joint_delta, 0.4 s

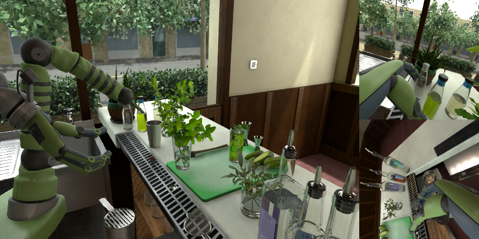R joints 7 -1 47 114 141 -39 -30, 526 18 311, 49 79 -37, 47 -59 -66, 52, tips 15 8 146, 23 75 144, 6 75 143. L joints 99 -19 46 126 99 -60 -5, 216 736 174, 8 75 -65, 93 -28 -21, 108, tips 15 21 143, 23 -102 144, 6 -102 144. Torso joints 514. Camera 869 -441 548, -30 90 -32, 95 31 -1

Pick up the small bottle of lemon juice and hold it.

R471573517446481411544499t500499500i500500500m500500500 L529548554497444426557501t500500500i500499500m500499500
